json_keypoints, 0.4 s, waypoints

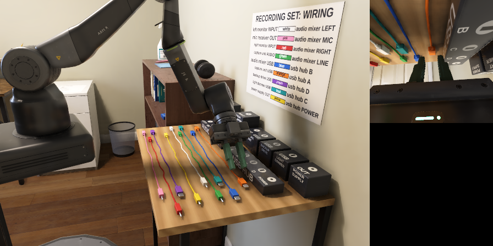R 490 -387 804, -23 -67 -71, 95 -32 0, 24. Base. Camera 20 -835 1153, 52 79 -34, 84 -55 0
{"arm": {"points": [517.3, -306.5, 888.8, 468.9, -379.5, 803.9, 510.6, -393.7, 803.8]}, "base": [0.0, 0.0, 0.000]}

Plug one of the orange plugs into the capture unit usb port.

{"arm": {"points": [509.8, -329.5, 864.9, 461.5, -402.6, 780.0, 503.2, -416.8, 779.9]}, "base": [0.1, 0.0, 0.000]}
